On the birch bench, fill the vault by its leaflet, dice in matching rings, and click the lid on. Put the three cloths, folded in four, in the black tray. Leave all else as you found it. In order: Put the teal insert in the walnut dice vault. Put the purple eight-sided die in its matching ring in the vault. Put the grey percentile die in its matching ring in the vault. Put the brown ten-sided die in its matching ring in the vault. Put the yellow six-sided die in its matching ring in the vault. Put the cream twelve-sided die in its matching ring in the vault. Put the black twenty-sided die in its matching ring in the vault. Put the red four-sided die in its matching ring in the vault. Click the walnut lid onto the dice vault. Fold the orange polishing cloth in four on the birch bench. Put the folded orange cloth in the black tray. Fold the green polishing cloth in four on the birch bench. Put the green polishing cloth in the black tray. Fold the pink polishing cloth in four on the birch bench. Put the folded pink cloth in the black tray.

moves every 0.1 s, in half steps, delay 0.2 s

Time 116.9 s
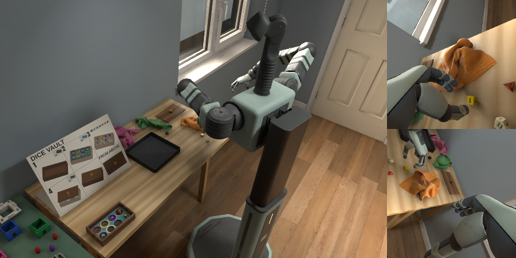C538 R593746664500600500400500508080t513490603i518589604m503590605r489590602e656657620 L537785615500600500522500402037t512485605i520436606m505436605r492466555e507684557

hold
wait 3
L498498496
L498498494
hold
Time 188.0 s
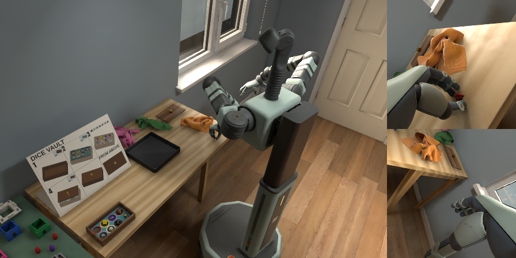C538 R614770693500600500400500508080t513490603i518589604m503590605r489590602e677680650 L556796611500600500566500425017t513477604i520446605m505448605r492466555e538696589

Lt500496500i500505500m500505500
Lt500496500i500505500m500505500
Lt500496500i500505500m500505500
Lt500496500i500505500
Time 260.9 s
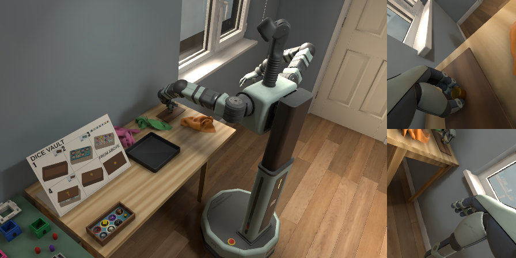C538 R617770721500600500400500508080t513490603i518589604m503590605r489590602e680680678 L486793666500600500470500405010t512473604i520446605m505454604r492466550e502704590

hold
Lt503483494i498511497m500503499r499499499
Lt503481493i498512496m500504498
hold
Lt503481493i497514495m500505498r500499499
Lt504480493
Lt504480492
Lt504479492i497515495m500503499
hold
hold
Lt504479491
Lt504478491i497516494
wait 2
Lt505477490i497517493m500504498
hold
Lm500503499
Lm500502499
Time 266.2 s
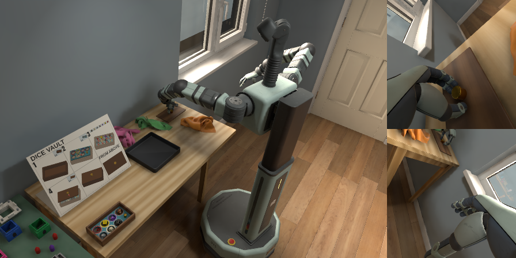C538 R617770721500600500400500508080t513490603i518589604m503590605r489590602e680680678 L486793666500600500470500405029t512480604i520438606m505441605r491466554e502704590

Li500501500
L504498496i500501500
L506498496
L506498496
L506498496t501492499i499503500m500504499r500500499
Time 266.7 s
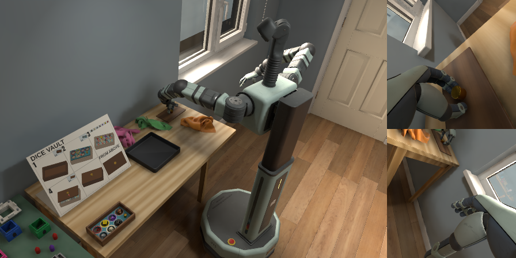C538 R617770721500600500400500508080t513490603i518589604m503590605r489590602e680680678 L487793666500600500470500405027t512481604i520441605m505441605r491466555e502704590

Lt500500501i500500501m500501500r500500501
Lt501497500i500501500m500502500r500501500
Lt500503501i500499500m500498501r500500501
Lt500502500i500499500
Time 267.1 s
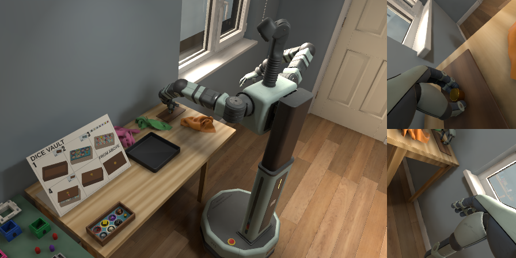C538 R617770721500600500400500508080t513490603i518589604m503590605r489590602e680680678 L488793666500600500470500405022t513477604i519443605m505443605r491466555e502703590

Lt500499500i500501500m500501500
Lt500495500i500505500m500505500
hold
Lt500499500i500501500m501500500
Lt500496499i500502499m500501499r500500499
Lt501491497i499504498m500503498r500500497
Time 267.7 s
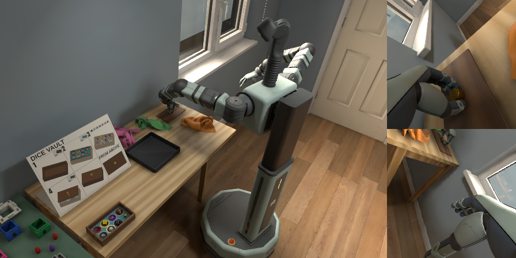C538 R617770721500600500400500508080t513490603i518589604m503590605r489590602e680680678 L488793666500600500470500405018t513476605i520445605m505445605r491466556e502703590

Lt501493498i500503499m500503499
Lt501493498i500504499m500503499
L502498498t501492498i499505499m500504499r500500498
Lt501490498i499506499r500500498
Lt501489497i499507499m500504499r500500498
Lm500505499r500500498
Lt501488496i499507498m500505498r500500498
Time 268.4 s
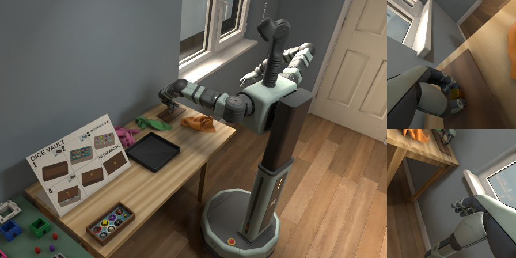C538 R617770721500600500400500508080t513490603i518589604m503590605r489590602e680680678 L488793666500600500470500405015t513474604i520446605m505447604r491466551e502703590

Lr500499498
Lt501489497m500504498r500499498
Lm500504499r500499498
hold
Lr500499499
L500494496t501490497i499506498
L502488496
L500480496i499505499m500503499
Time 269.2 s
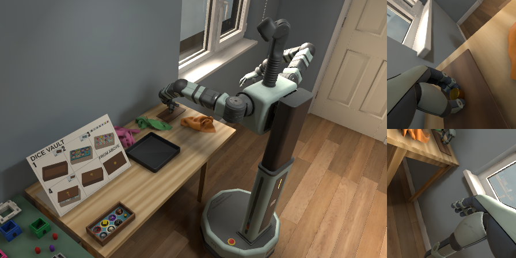C538 R617770721500600500400500508080t513490603i518589604m503590605r489590602e680680678 L488793666500600500470500405014t513474604i520446605m505448605r491464547e502703590

L502476496t501491498
L502474496
L502476496t501490497i499506498m500504498
L500480496
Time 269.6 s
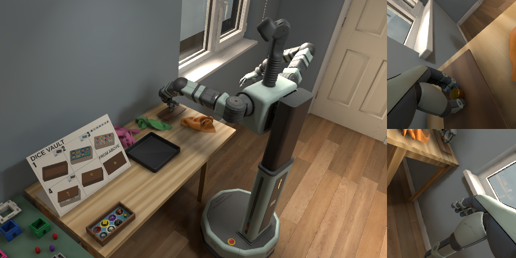C538 R617770721500600500400500508080t513490603i518589604m503590605r489590602e680680678 L488790666500600500470500405015t513474604i520446606m505447605r491464547e501700589

L502486496
Lt502491498
L500494498t502489497i499506498
Lt502488496i499507498m499505498
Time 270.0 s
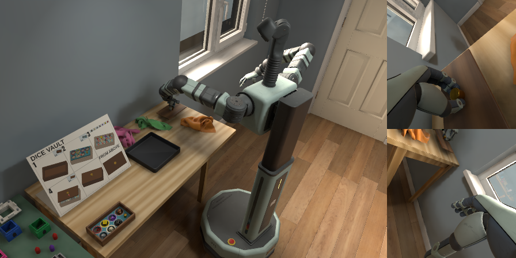C538 R617770721500600500400500508080t513490603i518589604m503590605r489590602e680680678 L488786666500600500470500405015t513474604i520446605m506447605r491464547e501697588

hold
L500494496500498500500t501489496
L499480488500494500500t501489496
L497464480500490500500t501487496i499508498
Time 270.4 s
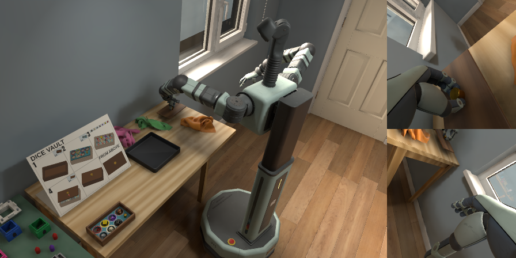C538 R617770721500600500400500508080t513490603i518589604m503590605r489590602e680680678 L488786666500600500470500405014t513473604i520446605m505448605r491464547e501697588

L495450468502482500500t501485495i499509497m500506497
L492448456500478500500t501484494i498510497
L492456446500474500500t501484495
L491468442500474500500
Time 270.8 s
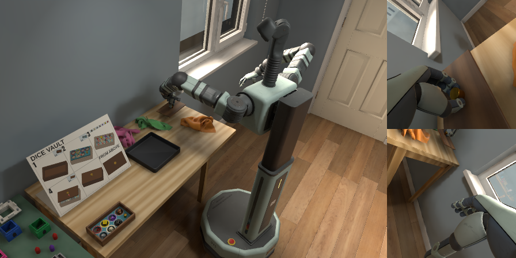C538 R617770721500600500400500508080t513490603i518589604m503590605r489590602e680680678 L487780662500600500477500403013t513473604i520446605m505448604r491464547e499689584

L491478438500472498500i498511497
L489482438500472498500t501485495i499510497
L489488434500472500500t501486495m500505498
L489494432500472500500t501488496i499508498e490486444
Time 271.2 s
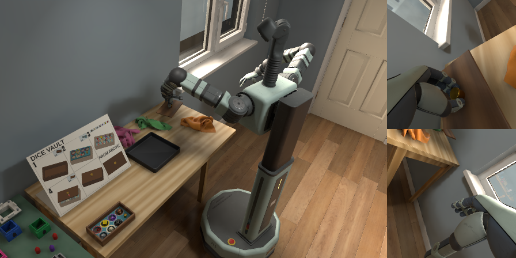C538 R617770721500600500400500508080t513490603i518589604m503590605r489590602e680680678 L485772651500600500497500400013t513473604i520446605m504448604r491464547e497679573

L491496430500470500500t501489497m501504499e489492442
L489496430500470500500t501490497m501503499
L489496430500472500500t501491497
L491496430500472500500t501492498i499506498m500503499
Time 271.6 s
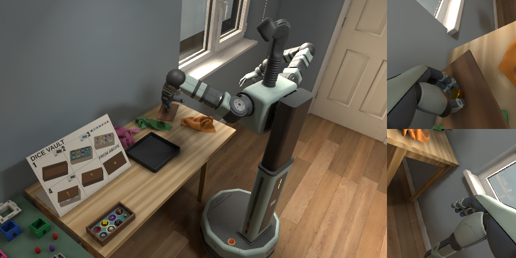C538 R617770721500600500400500508080t513490603i518589604m503590605r489590602e680680678 L483771637500600501518501402014t513473604i520446606m505448604r491464547e495675560

L491496430500472500500t501493498i499505498m500502499
L491496432500470500500
L493498432500470500500
L495498430498472500500t501490497i498507498m500503499
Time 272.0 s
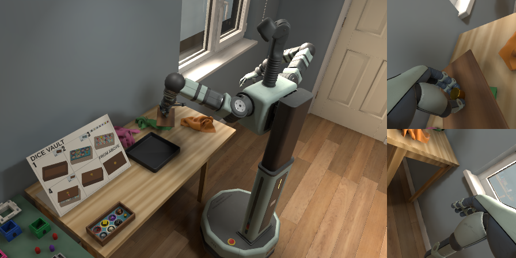C538 R617770721500600500400500508080t513490603i518589604m503590605r489590602e680680678 L481771623500600501539501408014t513474604i520446605m505448605r491464547e494673548

L497498430500472498500t501487496i498508498m500505498
L497498430500470500500t501486496i498509498
L499498430500470500500
L499498430500472500500t501487496
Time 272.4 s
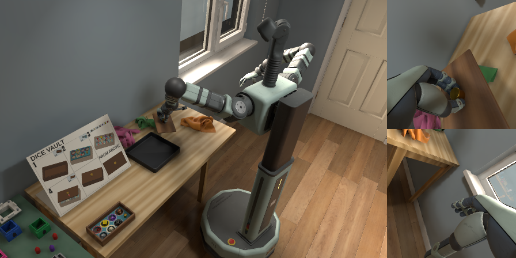C538 R617769721500600500400500508080t513490603i518589604m503590605r489590602e680680678 L479770609500600501557500418014t513474604i520446605m505448604r491464547e495673536

L501500430500472500500t501489497i499507498m500504499e512510447
L501500430498470500500t501491497i499506498m500503499e514508447
L501500430498470500500t501493498m500502499e516508453
L503500430500470500500t501494498i499505498e518502457
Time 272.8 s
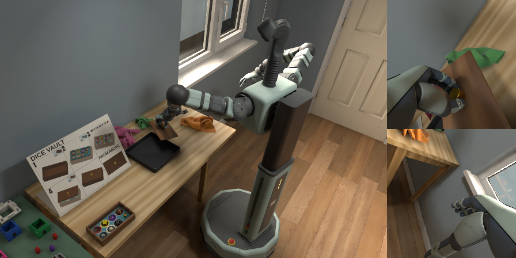C538 R617769721500600500400500508080t513490603i518589604m503590605r489590602e680680678 L479770594500600501574501432014t513473604i520446606m505448605r491464547e498674524

L503498432500472500500m500501499e521488469
L501498430500472500500t501492497i499506498m500502499e522464493
L501498430500470500500t501488497i499508498m500504499e521446513
L501498430498470500500t501484495i499510497m500506498e519444525
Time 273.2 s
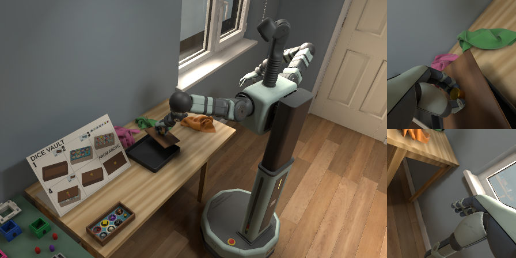C538 R617769721500600500400500508080t513490603i518589604m503590605r489590602e680680678 L479771580500600501587500450015t513474604i520446605m505448604r491464547e502674515

L501500430498472500500t501483495i498511497m500507498e517448529
L503500430500472500500e515452533
L501498430500470500500t502486495i498509497m499505497e512458538
L499498430500470500500t501489497i499507498m500504498e510466542
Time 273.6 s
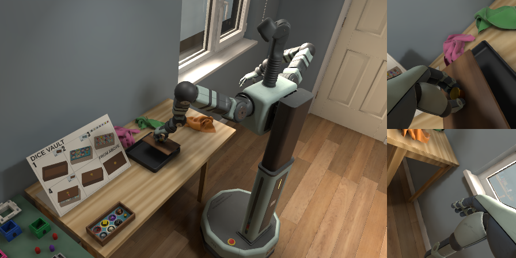C538 R617770721500600500400500508080t513490603i518589604m503590605r489590602e680680678 L479771565500600500595500470013t513473604i520446605m505448605r491464547e506663518

L497500434500472500500t501492498i499506499m500502499e506472546
L495500436500472500500t501493498e500480550
L493500436500470500500t501493498i499505498m500502499e496486552
L493500438500470500500t501495498m500501499e492492554
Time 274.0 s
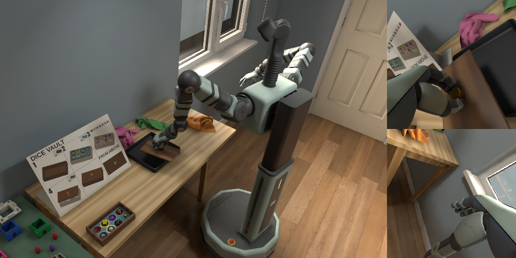C538 R617769721500600500400500508080t513490603i518589604m503590605r489590602e680680678 L479771551500600500600500491014t513474604i520446606m505448604r491464547e508656526

L491500440500470500500t500496499i499504499r500501501e492498550
L489500442500472502500t500494499i499505499m500501500r500501502e491502530
L487502442500472500500t501489497i499507498m500503499e494506510
L487502442500470500500t502484495i498510497m500506498
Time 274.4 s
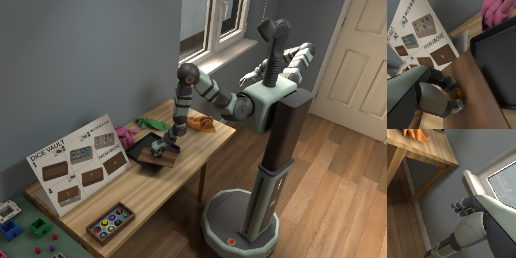C538 R617769721500600500400500508080t513490603i518589604m503590605r489590602e680680678 L477771538500600500599500513015t513474604i520446605m505448604r491464547e507654537

L487502442500470500500t502487496i498508497m500505498r500499499
L487500442500472500500t502489497i499507498m500503499
L488500444500472500500t501491497i499506498
L488502444498470500500i499507498m500502499r500500499
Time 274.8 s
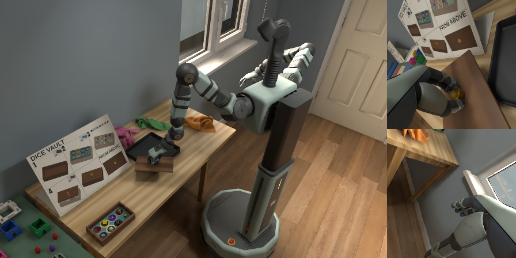C538 R617769721500600500400500508080t513490603i518589604m503590605r489590602e680680678 L474772526500600501594500534014t513474604i520446605m505448604r491465549e506655538

L488502444498470500500
L485502443500470500500
L483502443500472500500t501489497i499508498m500503499
L481502441500472500500t501487496m500504498
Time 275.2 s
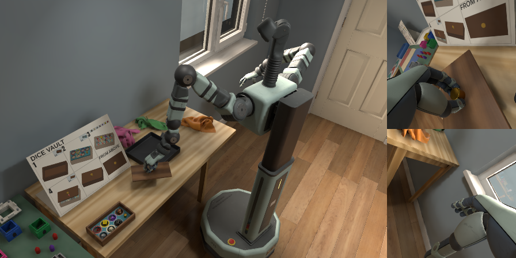C538 R617769721500600500400500508080t513490603i518589604m503590605r489590602e680680678 L471773515500600500585500553014t513474604i520446605m505448604r491464547e504657538

L477502441500470502500i498509497
L475504439500470502500
L471504439500472500500t502488497m500504499
L469504439500472500500
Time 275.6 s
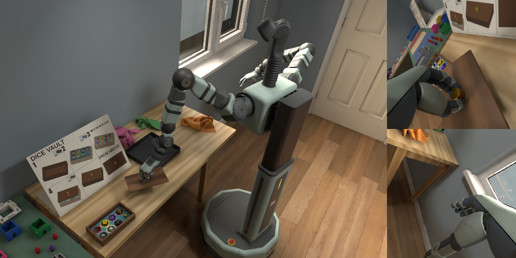C538 R617769721500600500400500508080t513490603i518589604m503590605r489590602e680680678 L467774503500600500571500570014t513473604i520446606m505448604r491464547e502660535

L465506439500470500500
L463506438500470500500i499507498
L461506438500470500500t501490497i499506498m500502499
L463504440498472500500t501492497m500501499
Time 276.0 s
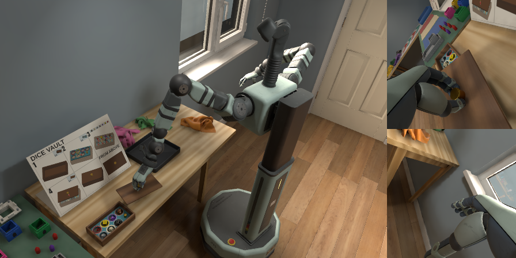C538 R617769721500600500400500508080t513490603i518589604m503590605r489590602e680680678 L460775490500600501554499584014t513474605i520446605m505449604r491464547e500666531

L470502451498478500500t501493498i499505499
L481500467500486502500
L491500482500492502500t501489497i499508498m500503499
Lt501487496i499509497m500504499
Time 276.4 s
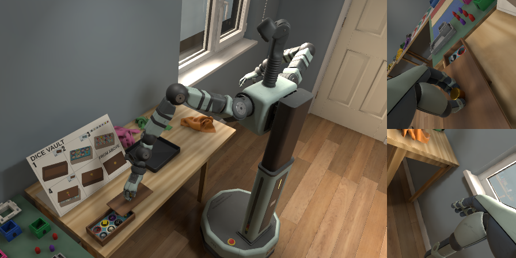C538 R616769721500600500400500508080t513490603i518589604m503590605r489590602e680680678 L452777478501600500537500593015t513474604i520446605m505448604r491464547e497674527

hold
Lt501489497
hold
Lt501490497i498508498m500503499
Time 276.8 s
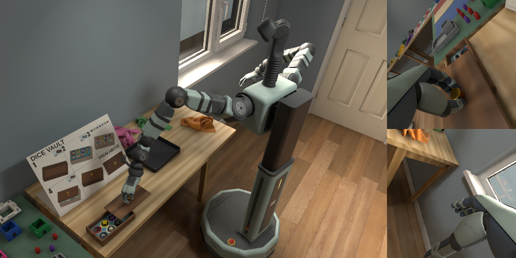C538 R616769721500600500400500508080t513490603i518589604m503590605r489590602e680680678 L450777475500600500533500594014t513473604i520446605m505448605r491464547e497676526

L504496500i499507498
L504496502t501491497m500502499
Li499507498
Lt501492498
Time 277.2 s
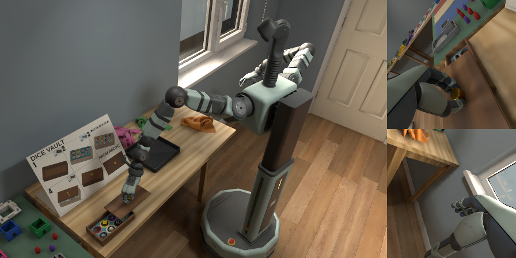C538 R616769721500600500400500508080t513490603i518589604m503590605r489590602e680680678 L451777475500600500533500594014t513474604i520446605m505448605r491464547e497675526

Lt501491498
Lt501489497i498508498m500503499
L502498496
L500498492
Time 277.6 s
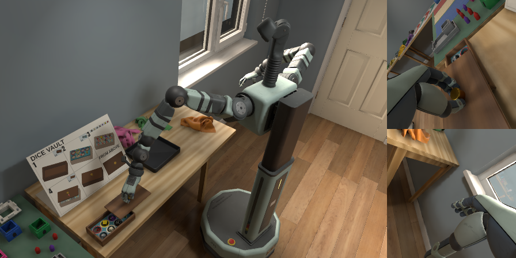C538 R616769721500600500400500508080t513490603i518589604m503590605r489590602e680680678 L451777476500600500533500594014t513474604i520446605m505448604r491464547e497675526

L498498490t501490497i499507498
L496498490t501491498i499506498m500502499
L494498490t501493498
L496498490i499505498m500501499
